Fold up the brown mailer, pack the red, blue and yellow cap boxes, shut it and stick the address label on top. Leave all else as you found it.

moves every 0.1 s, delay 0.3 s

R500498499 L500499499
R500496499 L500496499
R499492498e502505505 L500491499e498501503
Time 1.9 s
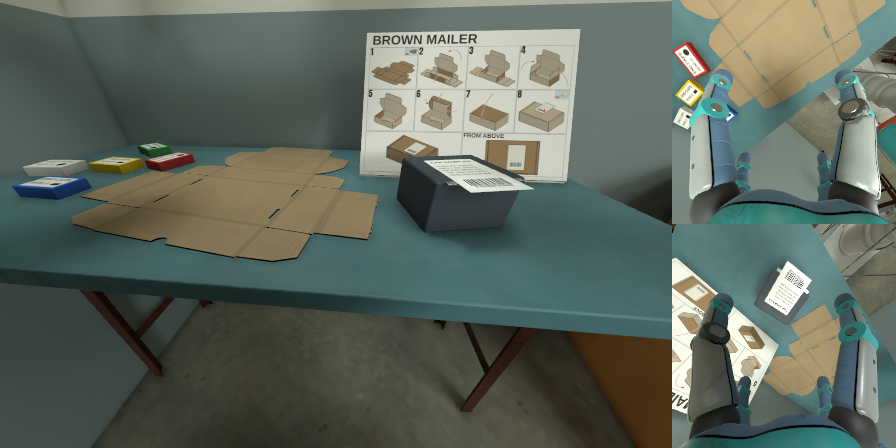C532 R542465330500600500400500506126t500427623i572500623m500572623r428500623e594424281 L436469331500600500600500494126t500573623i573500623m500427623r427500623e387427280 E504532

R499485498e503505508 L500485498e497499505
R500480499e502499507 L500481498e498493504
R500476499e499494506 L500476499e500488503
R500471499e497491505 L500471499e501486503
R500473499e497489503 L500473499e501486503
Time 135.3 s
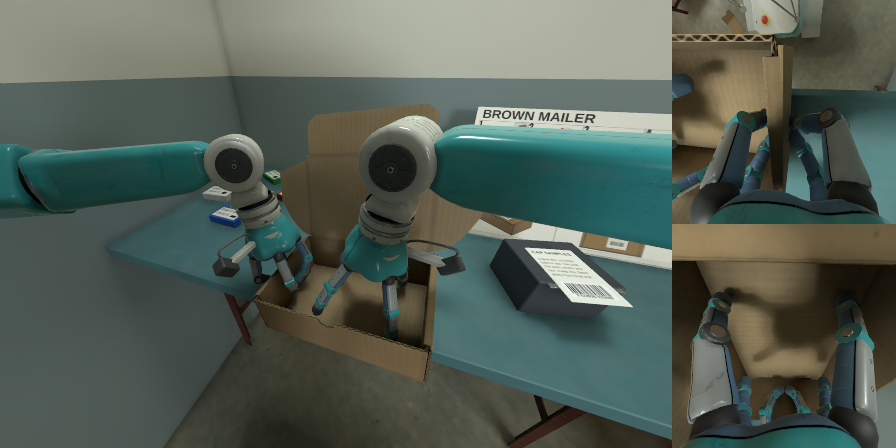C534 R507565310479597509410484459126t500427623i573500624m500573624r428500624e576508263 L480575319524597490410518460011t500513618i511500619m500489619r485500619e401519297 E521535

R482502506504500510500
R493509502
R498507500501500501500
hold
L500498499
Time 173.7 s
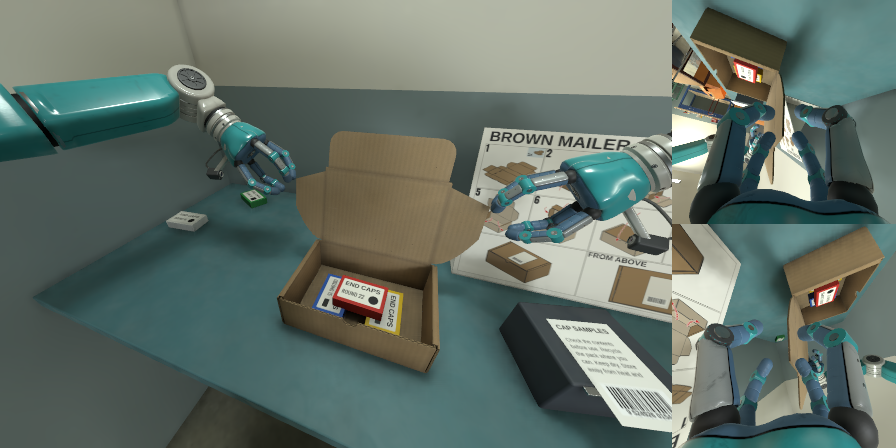C534 R567543323432568528427434483043t500468623i524500623m500524624r476500623e619507237 L473545355571567478455567559028t500523622i519500622m500481622r482500622e399509304 E521535

Rt500506498i486500495m500486495r514500495 L500498499500500500500t500497501i501500501m500499501r498500501
R499498499t500502500i498500500m500499500r502500500 L501498499t500498499i496500499m500504499r504500499
R492498502500502499500t500504499i496500499m500496499r504500499 L507498497500499500500t500504502i508500503m500492503r492500503
R484498505500504499500t500511496i489500494m500489494r511500494 L516498494501497500500
R477498507500507499500t500500501i502500501m500503501r497500501 L522498491501493502500
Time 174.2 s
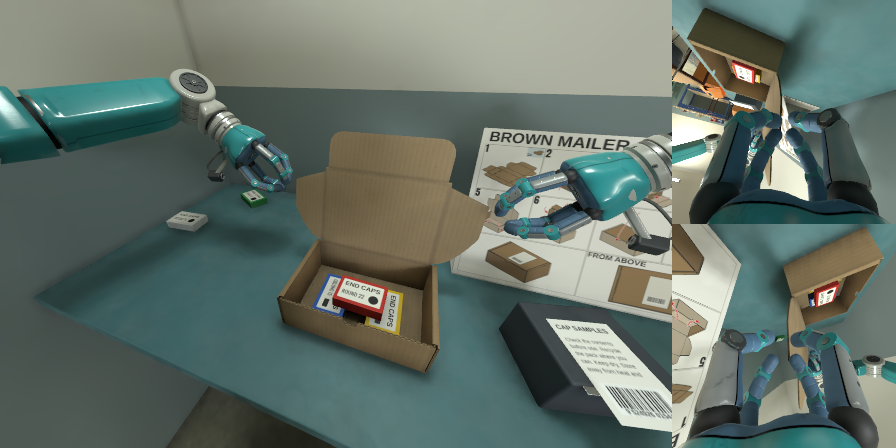C534 R567543323432568529427434484024t500478622i516500622m500516622r484500622e619507237 L474545355571567478455567559017t500517622i514500621m500486621r486500621e400509304 E521535

R475499509500511497500t500498502i506500503m500507503r493500503 L525498490501489503500r497500501
R478498506499516496500i509500504m500510504r490500504 L521498491502483504500i501500501
R485498501498521495500m500505502r495500502 L513499492502478505500
R491498497498523495500 L506497491502476506500
R493497494498523495500 L502497490501476506500
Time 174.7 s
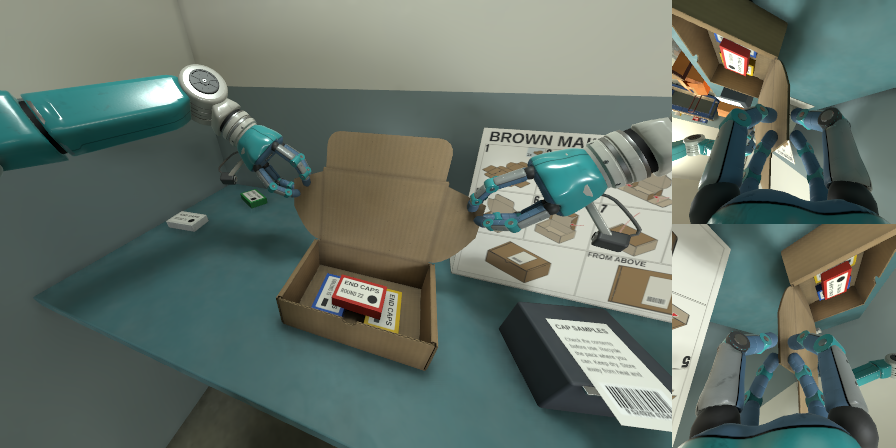C534 R556543327442571539422437498025t500480623i518500623m500518623r482500623e616507240 L484545352571570492442563552025t500519623i520500623m500480623r480500623e399511302 E521535

R493497493498523495500 L501497490501475506500e493505491
R492497494498524495500t500502499 L501498491501475506500m500500501
R492497494498524495500 L502498490501475506500
R490497494497524494500 L503497489502475506500
R488497494497524494500t500503499 L506497488502475506500t500498500
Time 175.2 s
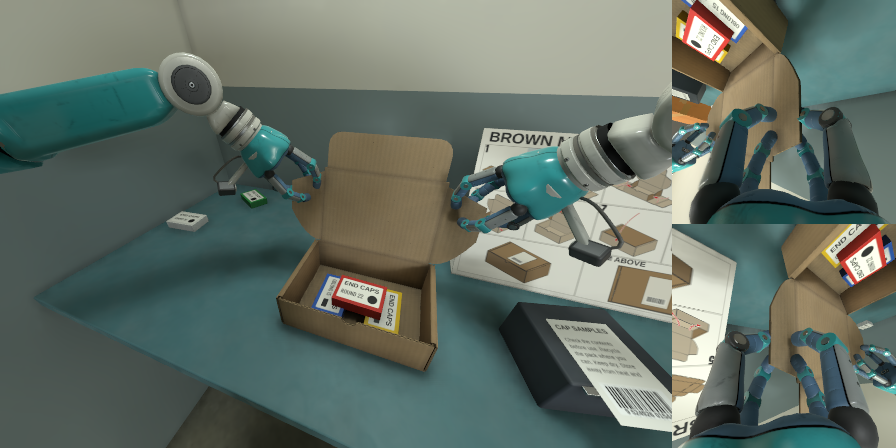C534 R553543325471577556423446534028t500479624i520500623m500520623r480500623e615509240 L486544348558577525419554522027t500521623i520500623m500480623r480500623e394513298 E521535

R485497494498524495500 L509497486501475506500
R484497496498522495500 L510497487501478505500
R485497499498518496500t500503499m500499499 L511497489501481504500t500497499m500500499
R490498500499511497500t500504499 L508498493501488503500
R496499499
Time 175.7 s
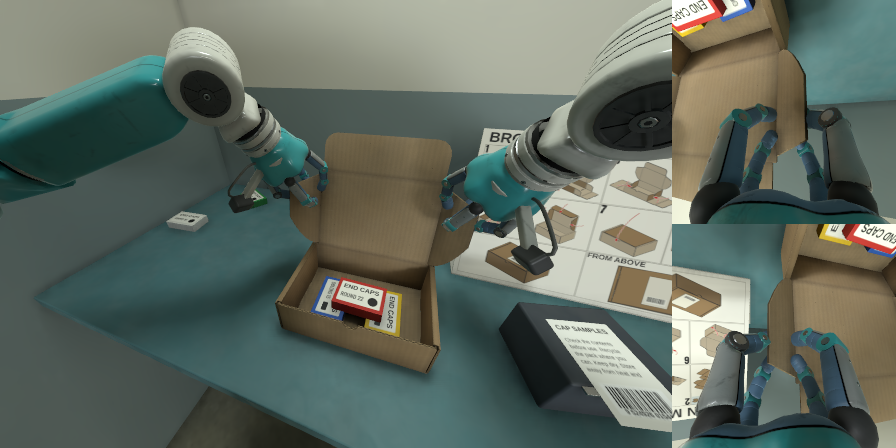C534 R547542323505581559440455566028t500479623i520500623m500520624r480500623e601513249 L489543343533581549412545485027t500521624i520500623m500480624r480500623e405520299 E521535

hold
Lt500496498
Rt500502500i498500500m500499501r503500500 Li497500500m500502501r502500501
R499499500499497500500t500501500i495500500m500496501r506500500 L499499494499497500500t500498499i495500500m500504500r504500500
R498500500500495500500t500501500 L497498489500494500500t500499500i495500500m500505500r505500500
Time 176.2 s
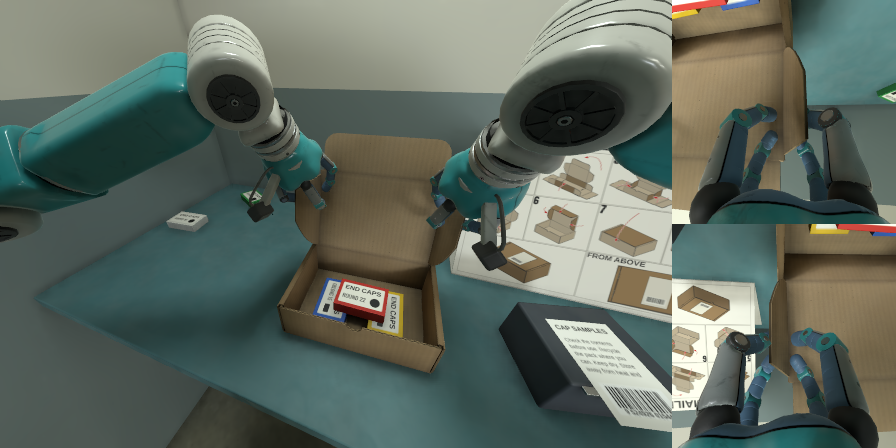C534 R545541323513581558446457572026t500480623i520500623m500519623r480500623e596514252 L490543341526580554413544476026t500520623i520500623m500480623r480500623e410522299 E521535

R496500500501499501500t500500499i495500500m500494500r506500500 L499499489500492499500t500499500i494500500m500505500r506500500
R494500500500505503500i495500500m500494500r506500500 L504500493498491498500i494500500m500505500r505500500
R494500501500508504500i495500500m500494500r502500500 L506500497498491497500t500498499i494500500m500505500r501500500
R495500501501507505500i495500500m500493499r501500499 L505499499498493496500i494500500m500505500
R497500500502506506500i494500499m500493499 L504500498498495495500i494500499m500505500
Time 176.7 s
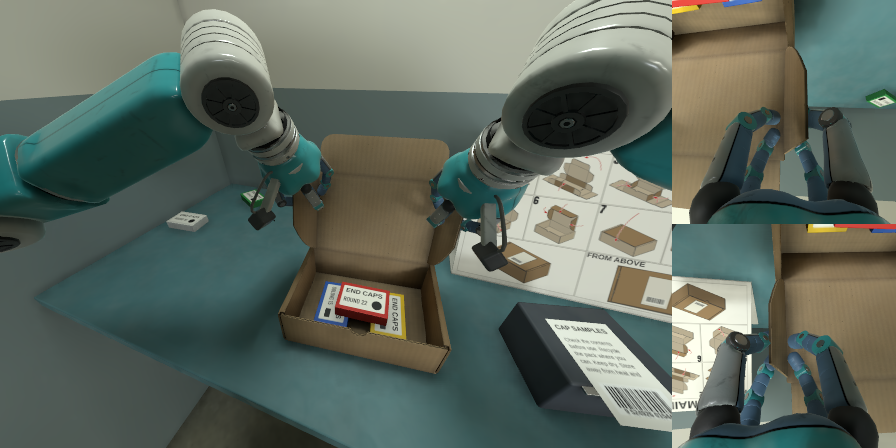C534 R544541323511580558448455572020t500479623i513500623m500513624r486500625e596514252 L490542338521580556419546465022t500522624i512500624m500487623r485500624e413524298 E521535

R498500500502504505500i494500499m500494499 L502500498499496495500i494500499m500506500
R498500499501502503500i495500500m500495500 L502500498499498496500i495500499m500506499
R498501499501501501500i495500500 L502501498i497500499m500505499r502500499
R497502494505500499500t500503499i494500496m500494496r508500496 L500503494504500499500t500493497i492500495m500508495r509500496
R496503488510500498500t500508497i487500491m500487491r515500493 L498504488509500498500t500489495i486500491m500514491r516500492
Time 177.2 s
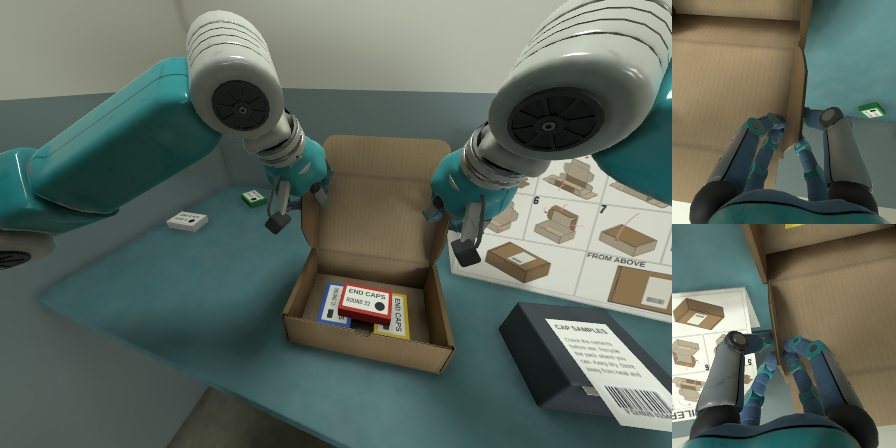C534 R543542324510579560457449575014t500480623i508500624m500507624r485500624e594517251 L491542338522579557426552458017t500522624i507500624m500492624r484500624e414527295 E521535

R495505482514500497500t500512495i482500487m500481487r521500489 L496505483513500496500t500487494i482500487m500519487r520500489
R493506479516500496500e505513483 L495507479516499495500m500518488r516500491
R492509477515500496500t500505497r518500489e503514483 L495510477515499495500t500492497i483500489
R492511478513501497500t500503498r517500490e500515483 L494512478513499496500t500494497r514500492
R492513479511501498500 L494515480511498497500t500494497
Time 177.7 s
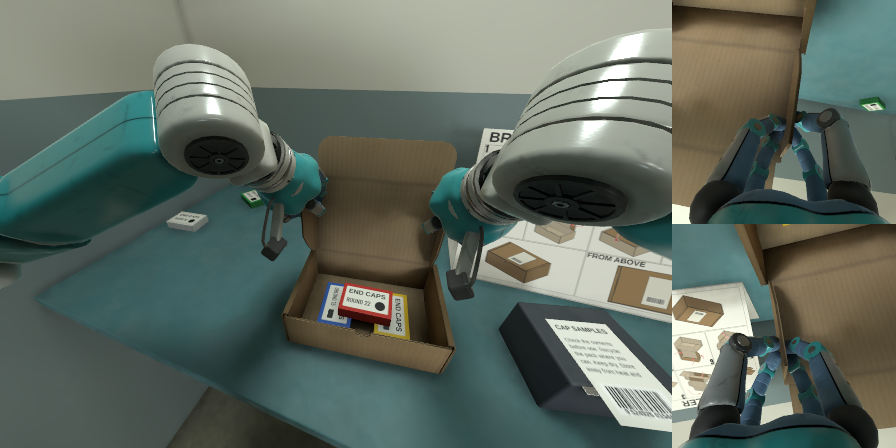C534 R541543318515565575455437563005t500487620i506500623m500505623r488500623e596522244 L490544331526565572429563469008t500514621i504500622m500493623r490500621e408531287 E521535

R492514481510501499500t500502499r517501490 L494518482509498497500
R493516482510501499500r517501490 L495521483508499497500
R493518484510500499500r517501490 L495523485508499497500
R494520486510500498500r517501490 L495525487509498497500
R495520487510500498500r517502490 L496526488509499497500
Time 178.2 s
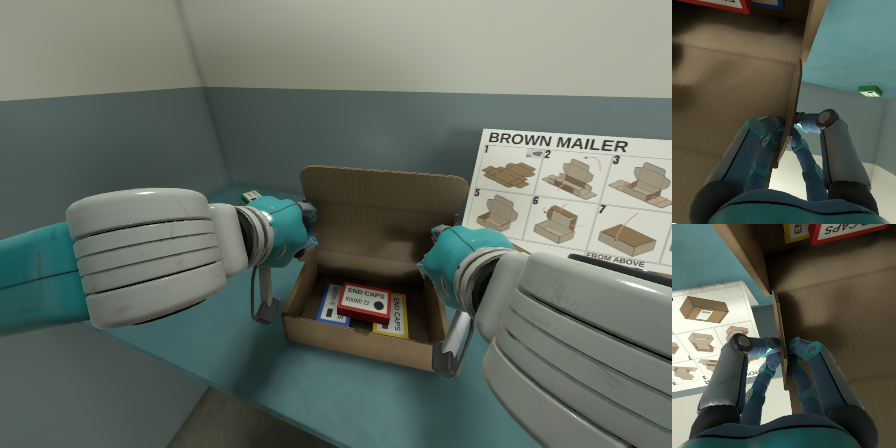C534 R538550307519545587454426549005t500488620i506500623m500505623r489500622e595530235 L487549321529544585436575483007t500514621i504500622m500493623r491500621e401537273 E521535

R495518489509500499500r517502490e495508490 L497524490507499498500
R496515492507500499500r517502490 L497522493505499499500
R497510496504500499500r517502490 L498517497502500499500
Rr517502490 Lm500519487r514499492
Rr517503490
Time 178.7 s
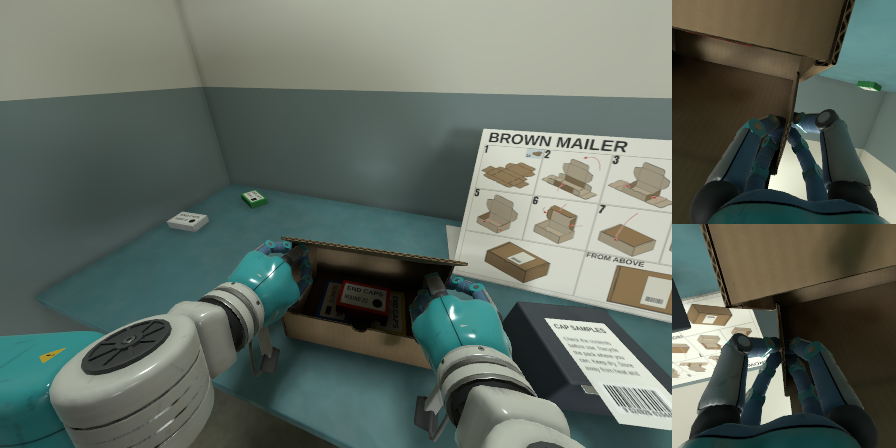C534 R537559301521528594452420535005t500487620i506500623m500505623r489500622e593535228 L486558314531527591441581496007t500513621i505500622m500493623r491500621e398540262 E521535

Rr517503490
Ri486500491m500485490r514502492 L499507502497499502500
R499500501t500501500i494500497m500493496r506501497 Lt500496498i482500488m499520486r514499492
R500500501t500499500i501500500m500501500r499500500 Lt500497499m499520486r513499493
R501500500t500498500i502500500m500502500r498500500 Lm499520486r513499493
R502500500t500497500i502500500m500503500r497500500 Lm499521486r513499493
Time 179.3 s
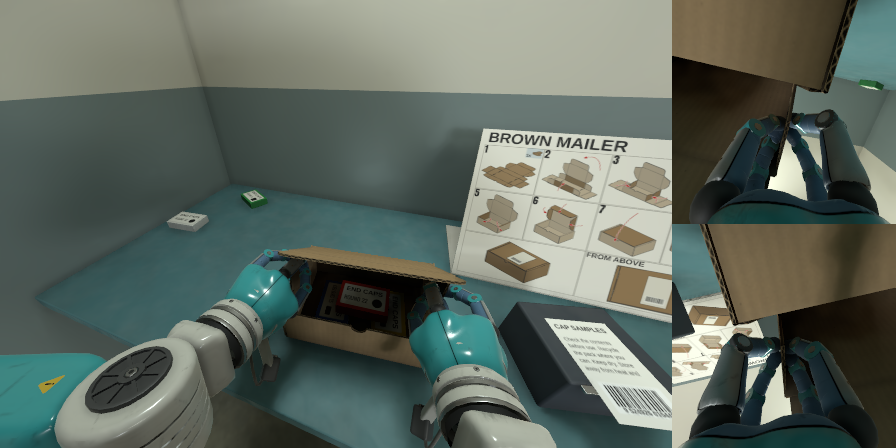C534 R536560300521527594452419534005t500487620i506500623m500506623r489500622e592535228 L486559314531524592442581498006t500513620i505500623m500493623r491500621e398540261 E521535

Rt500496500i503500499m500503499r496500500 Li482499487m499521485r513498493
R501499500t500487501i516500499m500516499r488500500 Li483500488m499521485r513498493
R500497492t500475502i524500500m500525500r480500500 Li483500489m499521485r513498493
R498494482t500465501i530500501m500531501r475500501 Lm499521485r513498493
R497491470t500461497i530500500m500531500r472500500 Lm499521485r513498493
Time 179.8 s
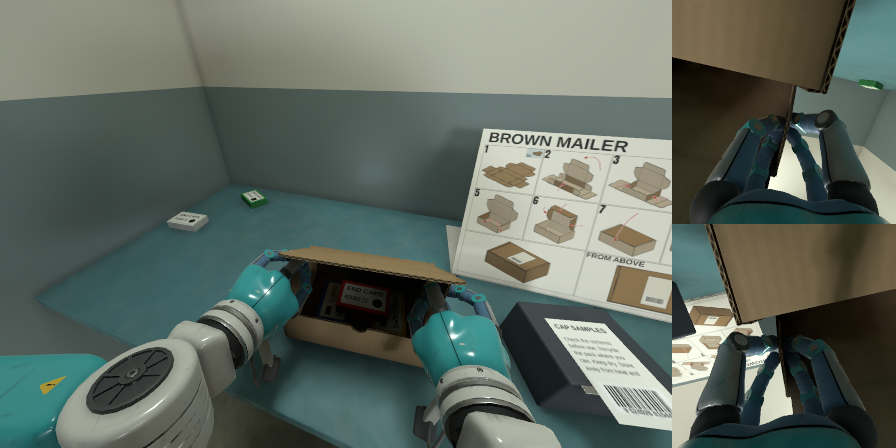C534 R537560300521527594452419534018t500480621i513500622m500512623r483500622e593535227 L486559314531524592442581498006t500513621i505500622m500493623r490500621e398540261 E521535

R499488462t500473499i529500500m500530499r472500500e506504483 Lm499522484r513498493
R519489467t500479501i529500500m500529500r472500500e523495482 Lm499522484r513498493
R545491480t500490502i525500499m500525499r475500499e545482480 Lt500498499m499522484r513498493
R554491496495494497500t500496501i516500499r484500499e558465488 Lm499522483r513498493
R549488510489486492500m500508499e561448500 Lm499523483r513498493
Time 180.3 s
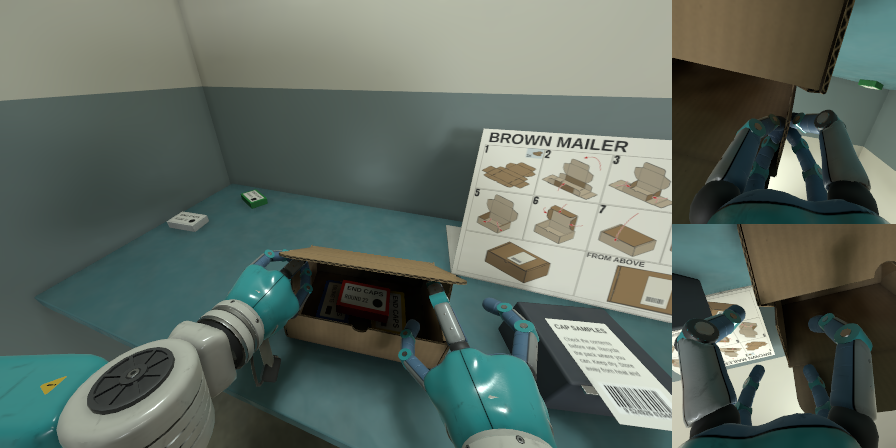C534 R537556286520527594452419534105t500434621i552500624m500552624r448500624e598536219 L486559314531525592442581498006t500513621i505500623m500493623r490500621e398540261 E521535

R535486521485481489500e552438513 Lm498523483r513497493
R523485528482478487500e540433524 Lm498523483r513497493
R516485531481476486500m500499500e529429530 Lm498523482r513497493
R513484531480475486500e519425531 Lm498523482r513497493
R510484529480476485500 Lm498523482r513497493
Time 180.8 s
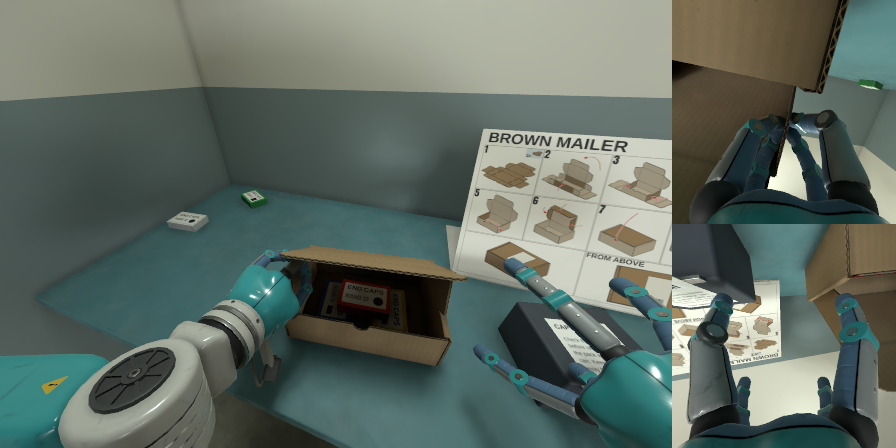C534 R560550289504542591434433534126t500427623i573500623m500574623r427500623e627508222 L486559314531525592441581498006t500513621i505500623m500493623r490500621e398540261 E521535

R505483528481476485500 Lm498523482r513497493
R492480523484475484500 Lm498523482r513497493
R479476517486474483500 Lm499523482r513497493
R464476509489475482500 Lm499523482r513497493
R453475502493476482500 Lm499523482r513497493
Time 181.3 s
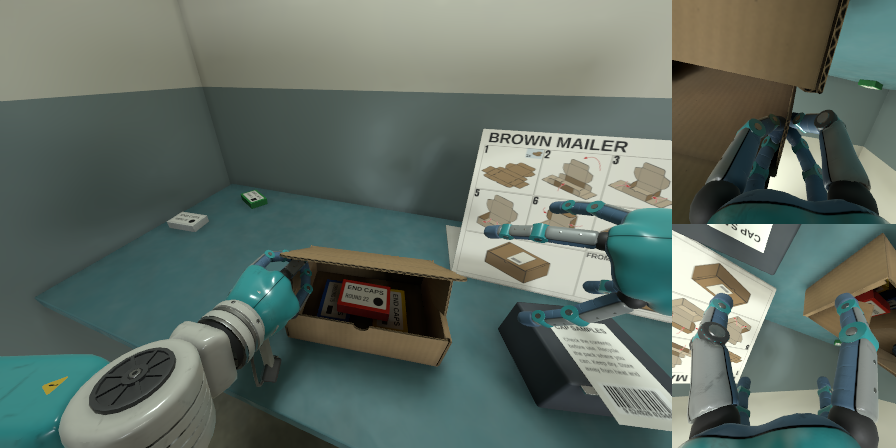C534 R563541305483575564406469511126t500427623i573500623m500572623r427500623e629469240 L486559314531525592441581498006t500513621i505500623m500493623r490500621e398540261 E521535

R447477498495477482500 Lt499499499m499523482r513497493
R445479498496478481500 Lm499523482r513497493
R443487501497482480500 Lm499523482r513497493
R442496504498487478500e419484531 Lm499523482r512497493
R448502505499491480500e423492522 Lm499523482r513497493
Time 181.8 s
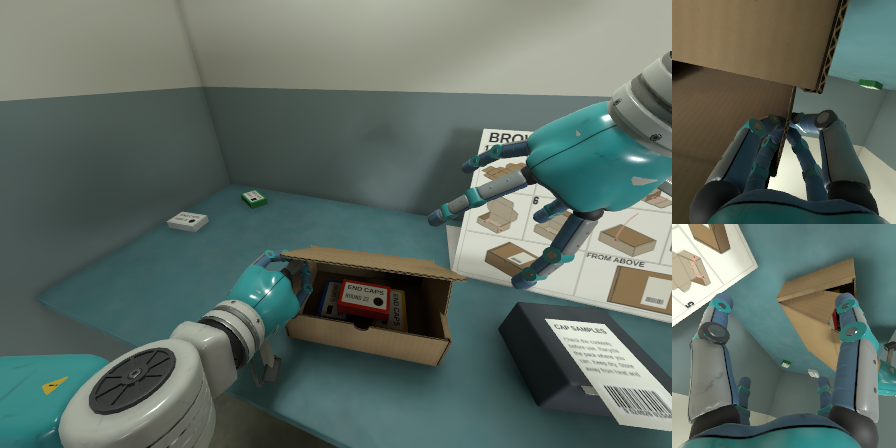C534 R538529306487589545405502469126t500427623i573500623m500572623r427500623e603444262 L486559314531525592441581498007t500513621i505500623m500493623r490500621e398540261 E521535

R457504505501493484500 Lm499523482r513497493
R474503503501496490500 Lm499523482r513497493
R491500501 Lm499523482r513496493
Lm499523482r513496493
R501499500500500500500 Lm499523482r513496493
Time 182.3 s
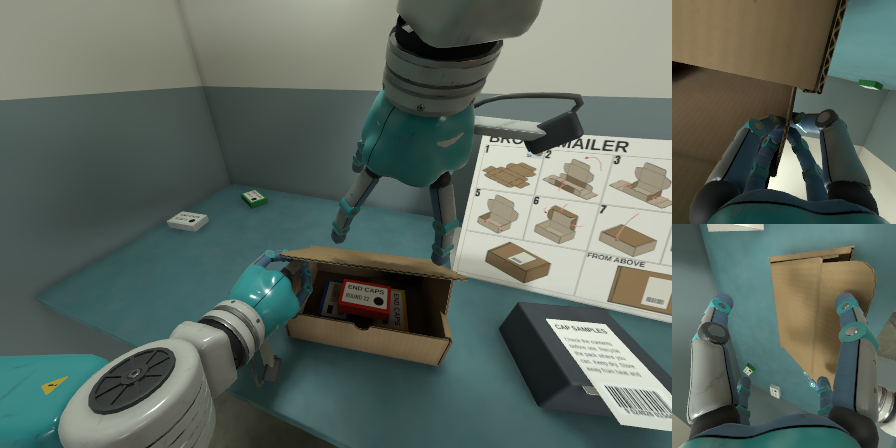C534 R514529308509590543416530454126t500427623i573500623m500572623r427500623e567441272 L486559314531525592442581498007t500514621i505500623m500493623r490500621e398540261 E521535

Lm499523482r513496493
Li485500490m499520485r511497494
R500500500 Lt500499500i494500497m500509495r505499498
R500502500500499500500 L497506502t500501500i501500500m500499500r499500500
R500503499 Lt500502500i502500500m500498500r498500500
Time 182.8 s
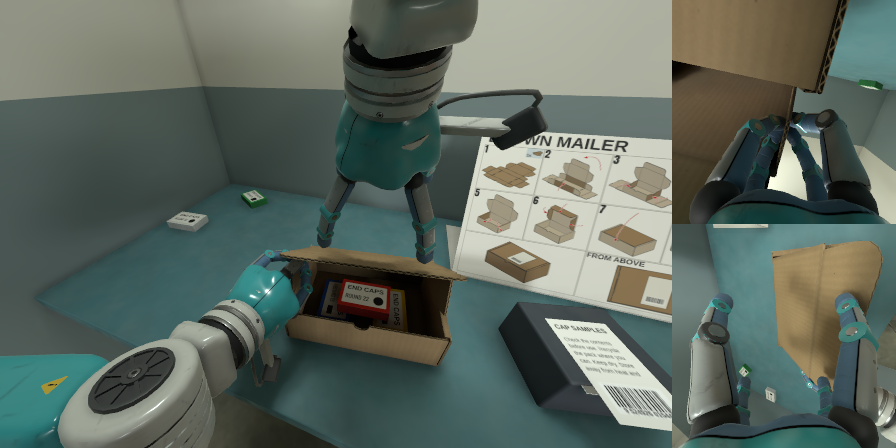C534 R514529308510590543417531454126t500427623i573500623m500572623r427500623e566441272 L486559314531525592442581498007t500514621i505500623m500493623r490500621e398540261 E521535

R500504498500499500500 L496505502t500504500i502500499m500498499r497500500
R500504498 L496503502t500505500i503500499m500498499r496500500
R500503498500499500500 L496501501t500513502i518500500m500485499r488500501
R500503498 L495498493t500521502i529500499m500473498r480500501
R500504497499499500500 L492494483t500526501i531500500m500463496r474500501
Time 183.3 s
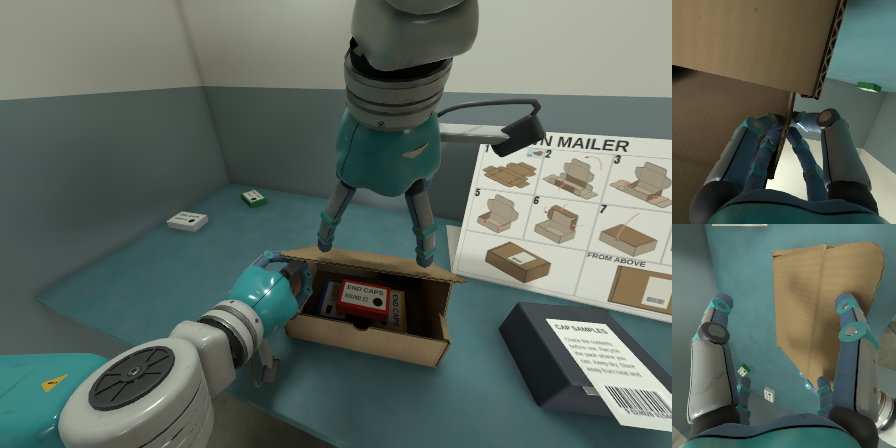C534 R514531308509590543418531453126t500427623i573500623m500572623r427500623e566442272 L485561314531527591441581496014t500516621i508500623m500489624r488500622e397539261 E521535

R500504497 L488490472t500527501i530500500m500457494r471500501e488497484
R500503497500499500500m500501500 L483487466t500525500i528500500m500453491r470500500e483495480
L469488478t500527500i528500500m500451488r471500500e470484486
R500502498 L453489498t500518500i521500500m500458488r478500500e455469498
R500508495 L450490516499504504500t500508500m500465486e451456516
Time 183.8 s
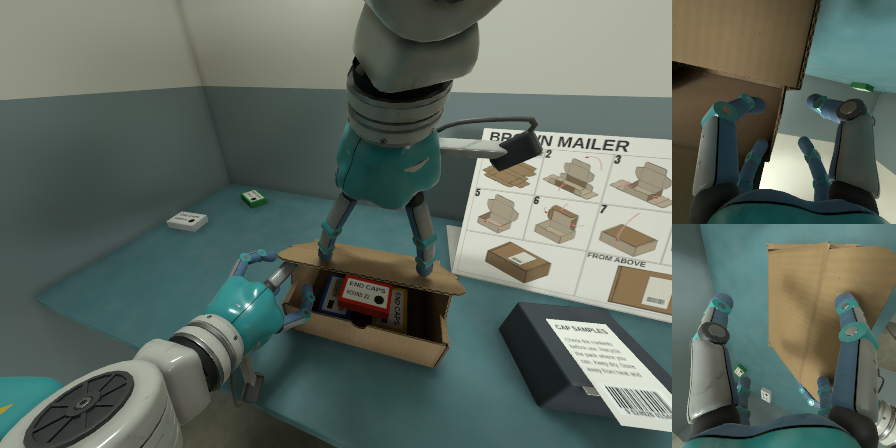C534 R514533307508590542418530451126t500427623i573500623m500573623r427500623e567443273 L480559305530528591440580495083t500550624i544500623m500453620r458500624e391538254 E521535

R498511493 L458495526496510513500t500501499m500491498r495500499e457448532
R499512491 L477498532494515520500m500513508e473450544
R499513490 L494500534493518525500t500499499m500520511e490456552
R499513491 L504501534493520527500t500499500m500517509
R499514492 L507502534492521527500m500510504
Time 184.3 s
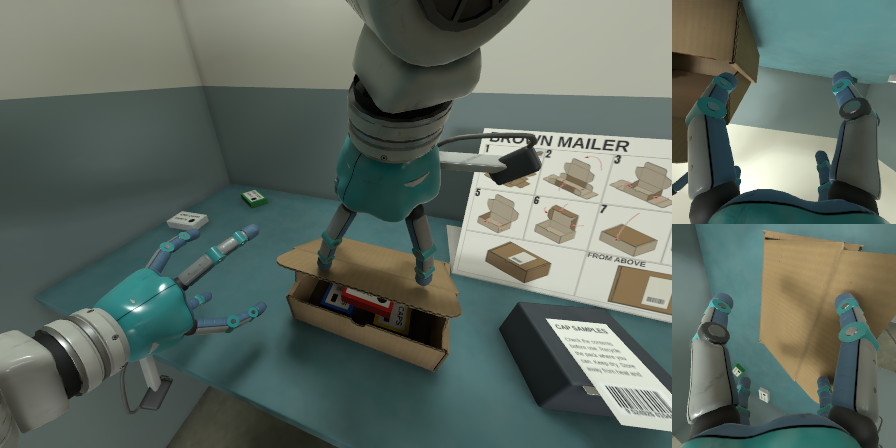C534 R513536305508590542418530451126t500427623i573500623m500573623r427500623e566445273 L459555309536536586430571500126t500570623i569500623m500410612r431500623e370514265 E521535

R499515492 L510502536493522527500m500505502
R499514492m500499500 L512503537494523527500
R499513494 L515504538495525526500
R499512495499499500500m500499501 L519504541496527524500
R500510496 L523505542497527522500
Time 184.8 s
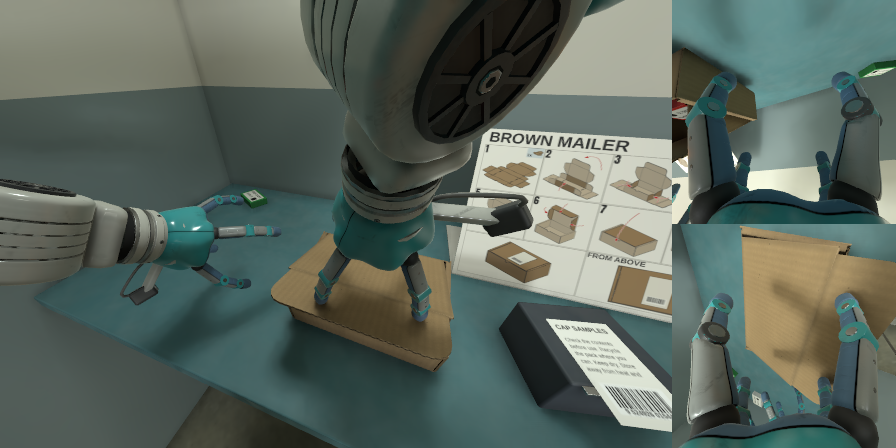C534 R512545300508590543418531451126t500427623i573500623m500573623r427500623e564451275 L462557331539568562408526530125t500569623i569500623m500430623r431500623e375494293 E521535

R500510496 L525505543498528521500
R499510496m500498501 L533507537496526519500
R499510496e494508501 L542510530494523516500
R499511496e495508501 L549512517492516509500
R499511497m500500499e496510501 L552513503491508503500
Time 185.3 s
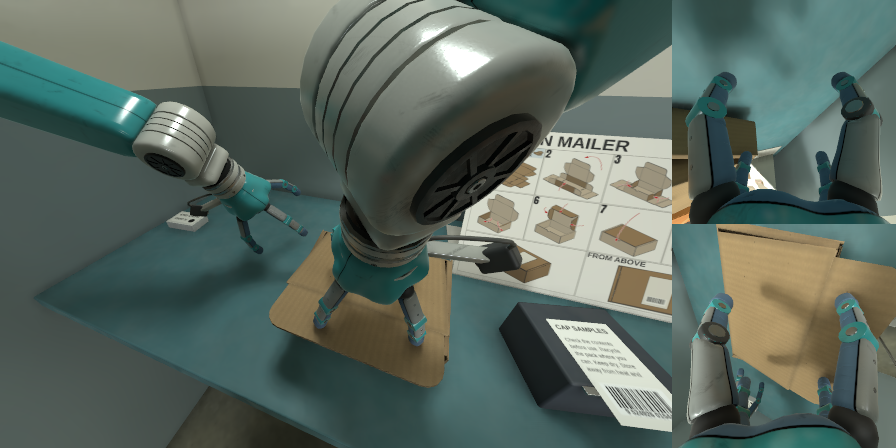C534 R512551298508591542419530450126t500427623i572500623m500573624r427500623e562456275 L475562353532587538430494571125t500569623i569500623m500431623r431500623e398481315 E521535

R499511497e496509500 L553515493490504500500
R500510497 L552515490490502499500e550519502
R500510497 L543514488491500499500
R499510499m500501500 L533509487493500499500
R499515499 L516509483
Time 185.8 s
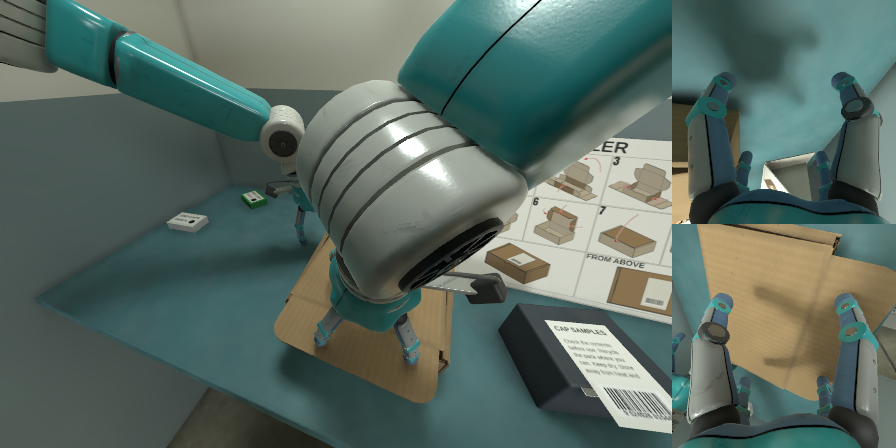C534 R512557296508591541419530450126t500427623i572500623m500572623r427500623e560459276 L504571355531594516444504583124t500569623i569500623m500431623r431500623e429486322 E521535

R500516502501500500500e504522500 L504503485
R500517504503500500500e507528500 L498501490
R501517504505500500500i495500502e503525499 Lm500499500
R500509497502500501500i492500503 L499501495499500500500
R498496489499500502500i490500505
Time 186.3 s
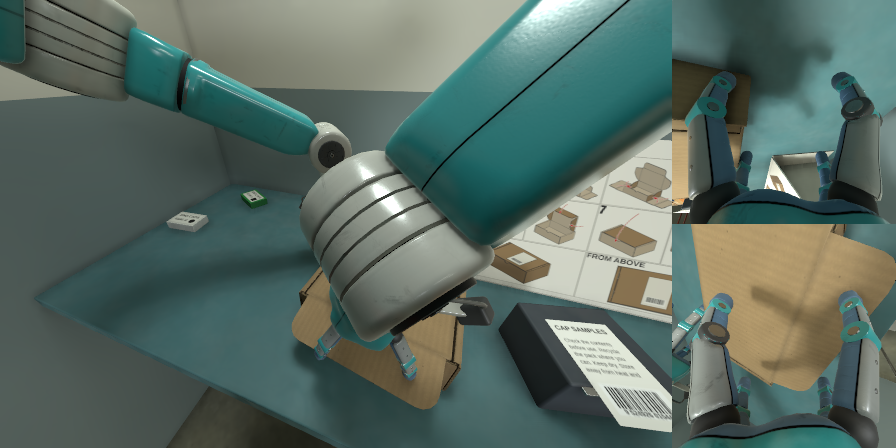C534 R512566297509591542419531450126t500427623i578500621m500573623r427500623e560470276 L513575350531594511444509582124t500569623i570500623m500432623r431500623e437491321 E521535

R497489486497500502500i489500505 L500500498m500498499
R498484488496500502500i491500504 Li498500501
R498480492495500502500i493500503
R498478495495500502500i498500501
R499485496497500501500i503500499
